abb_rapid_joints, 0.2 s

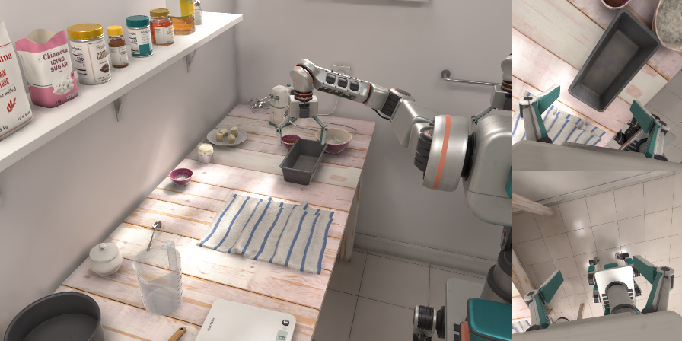R joints 122 0 -94 84 -102 108 -131, 489 74 996, 0 0 -100, 0 -100 0, 144. L joints 95 16 73 97 -36 -138 -38, 332 727 944, -1 1 -100, 37 -93 -1, 144. Torso joints 205. Camera -1096 384 1720, 80 29 -52, 34 -94 -1
T_ROB_R: MoveAbsJ [122.3,-0.2,-93.8,84.3,-101.6,107.6,-130.9], vmax, fine, tool0;
T_ROB_R: g_MoveTo 143.9;
T_ROB_L: MoveAbsJ [95.4,16.1,73.0,97.2,-35.5,-138.3,-37.8], vmax, fine, tool0;
T_ROB_L: g_MoveTo 144.0;
Set_torso [204.6];

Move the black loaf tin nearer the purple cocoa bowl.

T_ROB_R: MoveAbsJ [122.2,-0.2,-93.8,84.4,-101.6,107.5,-130.8], vmax, fine, tool0;
T_ROB_R: g_MoveTo 144.0;
T_ROB_L: MoveAbsJ [94.0,14.5,72.5,93.8,-31.0,-140.5,-41.9], vmax, fine, tool0;
